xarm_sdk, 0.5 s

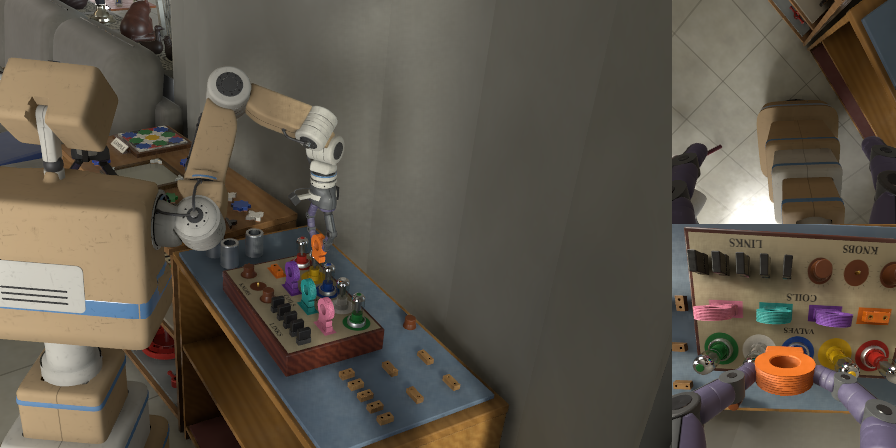R 277 -512 243, 0 0 -100, 85 53 0, 42, tips 0 -29 145, 0 30 146. L 404 70 255, 0 0 -100, 0 -100 0, 126, tips 0 75 146, 0 -74 147. Base. Camera -1255 -582 1079, 89 2 -46, 5 -100 6
right.set_servo_cartesian([277.0, -512.5, 242.9, -179.9, 0.0, 122.2])
right.set_gripper_position(282)
right.move_thumb(0.0, -28.8, 145.4)
right.move_index(0.0, 29.6, 145.9)
left.set_servo_cartesian([403.9, 69.6, 254.5, -179.9, 0.1, 0.0])
left.set_gripper_position(850)
left.move_thumb(0.0, 74.6, 146.0)
left.move_index(0.0, -74.0, 146.6)
base.move(0.0, 0.0, 0.0)

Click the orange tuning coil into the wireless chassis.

right.set_servo_cartesian([361.8, -433.4, 236.8, -180.2, -0.1, 122.2])
right.set_gripper_position(183)
right.move_thumb(0.0, 2.5, 132.6)
right.move_index(0.0, -14.5, 125.0)
left.set_servo_cartesian([403.9, 69.5, 254.5, -179.9, 0.1, 0.0])
base.move(-0.2, -0.1, 0.0)
